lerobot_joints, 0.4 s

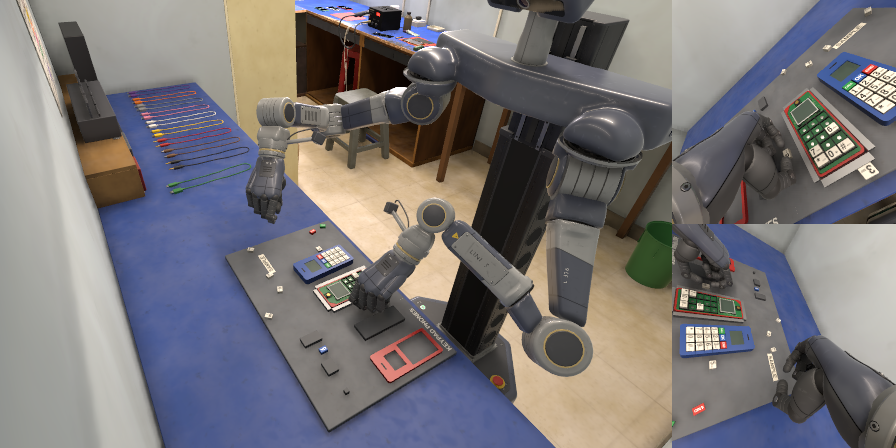R joints 57 67 -67 96 80 -78 -20, 506 -205 103, 0 1 -100, 64 77 1, 5, tips 18 33 106, 18 61 108, 6 43 74, -10 40 66, -22 39 60. L joints 36 44 -87 120 14 -97 62, 413 64 16, 0 0 -100, -100 4 0, 7, tips 18 -31 107, 18 -63 108, 7 -44 74, -10 -40 66, -21 -39 60. Torso joints 472. Base. Camera 805 496 673, -44 -66 -61, -85 53 4
{"right_j1.pos": 57.4, "right_j2.pos": 66.6, "right_j3.pos": -67.3, "right_j4.pos": 95.5, "right_j5.pos": 80.2, "right_j6.pos": -77.9, "right_j7.pos": -20.2, "right_grip.pos": 5, "right_thumb_x.pos": 17.7, "right_thumb_y.pos": 32.7, "right_thumb_z.pos": 106.2, "right_index_x.pos": 17.9, "right_index_y.pos": 61.1, "right_index_z.pos": 108.0, "right_middle_x.pos": 6.2, "right_middle_y.pos": 43.3, "right_middle_z.pos": 73.9, "right_ring_x.pos": -9.8, "right_ring_y.pos": 40.1, "right_ring_z.pos": 66.1, "right_little_x.pos": -21.6, "right_little_y.pos": 38.9, "right_little_z.pos": 59.6, "left_j1.pos": 36.1, "left_j2.pos": 44.5, "left_j3.pos": -87.3, "left_j4.pos": 119.7, "left_j5.pos": 13.9, "left_j6.pos": -97.5, "left_j7.pos": 62.1, "left_grip.pos": 7, "left_thumb_x.pos": 17.8, "left_thumb_y.pos": -31.2, "left_thumb_z.pos": 106.6, "left_index_x.pos": 18.0, "left_index_y.pos": -62.8, "left_index_z.pos": 108.0, "left_middle_x.pos": 6.6, "left_middle_y.pos": -43.8, "left_middle_z.pos": 74.4, "left_ring_x.pos": -9.8, "left_ring_y.pos": -39.9, "left_ring_z.pos": 65.7, "left_little_x.pos": -21.0, "left_little_y.pos": -38.8, "left_little_z.pos": 60.0, "t1.pos": 471.7, "forward.pos": 0.0, "left.pos": 0.0, "turn_left.pos": 0.0}

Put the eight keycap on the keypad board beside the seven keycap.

{"right_j1.pos": 57.4, "right_j2.pos": 66.6, "right_j3.pos": -67.3, "right_j4.pos": 95.6, "right_j5.pos": 80.2, "right_j6.pos": -77.9, "right_j7.pos": -20.2, "right_grip.pos": 5, "right_thumb_x.pos": 17.7, "right_thumb_y.pos": 32.6, "right_thumb_z.pos": 106.2, "right_index_x.pos": 17.7, "right_index_y.pos": 60.8, "right_index_z.pos": 107.9, "right_middle_x.pos": 6.3, "right_middle_y.pos": 43.3, "right_middle_z.pos": 73.9, "right_ring_x.pos": -9.8, "right_ring_y.pos": 40.3, "right_ring_z.pos": 65.9, "right_little_x.pos": -21.4, "right_little_y.pos": 38.9, "right_little_z.pos": 59.7, "left_j1.pos": 37.1, "left_j2.pos": 43.8, "left_j3.pos": -88.6, "left_j4.pos": 119.4, "left_j5.pos": 13.1, "left_j6.pos": -96.3, "left_j7.pos": 61.9, "left_grip.pos": 7, "left_thumb_x.pos": 17.9, "left_thumb_y.pos": -31.0, "left_thumb_z.pos": 106.7, "left_index_x.pos": 18.0, "left_index_y.pos": -62.9, "left_index_z.pos": 107.9, "left_middle_x.pos": 6.5, "left_middle_y.pos": -43.4, "left_middle_z.pos": 74.0, "left_ring_x.pos": -9.9, "left_ring_y.pos": -40.0, "left_ring_z.pos": 65.9, "left_little_x.pos": -20.7, "left_little_y.pos": -38.8, "left_little_z.pos": 59.9, "t1.pos": 471.7, "forward.pos": 0.1, "left.pos": 0.0, "turn_left.pos": 0.0}
